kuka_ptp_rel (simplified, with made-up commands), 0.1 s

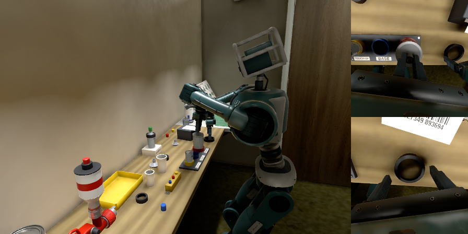R joints 98 86 -114 124 81 -76 24, 327 -368 45, 0 0 -100, 26 -97 0, 90. L joints 110 -16 -104 82 -77 73 -100, 363 -173 148, 15 -4 -99, -25 -97 0, 16. Torso joints 397. Base. Camera 66 1090 606, 32 -91 -28, -95 -32 -5

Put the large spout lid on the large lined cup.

R: PTP_REL {A1 -0.95, A2 -0.43, A3 -0.47, A4 -0.39, A5 -0.78, A6 1.23, A7 0.27}
L: PTP_REL {A1 0.35, A2 0.07, A3 0.26, A4 0.14, A5 0.07, A6 0.23, A7 0.05}
L: GRIP(7.1)
